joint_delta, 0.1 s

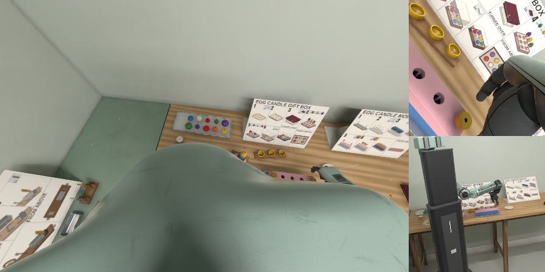R joints 103 33 69 38 -92 -93, 58 -628 926, -4 -21 -98, 99 -17 0, 46, tips 20 11 149, 20 101 150, 8 52 89, -13 49 80. Torso joints 725. Base. Camera 90 -15 1684, 43 -10 -90, -23 -97 0

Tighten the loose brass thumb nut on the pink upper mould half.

R498566386501460476502t500499500i500501500m500500500r500500500 B500500500
